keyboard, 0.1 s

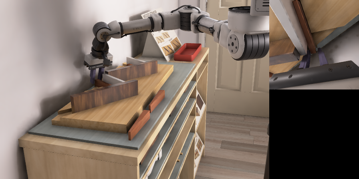R -179 421 1350, -20 95 25, -79 -1 -62, 26. Base. Camera 477, -1 33 94, 100 3 0

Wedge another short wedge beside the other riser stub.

> a4 r1 w3 i2 e1 j2
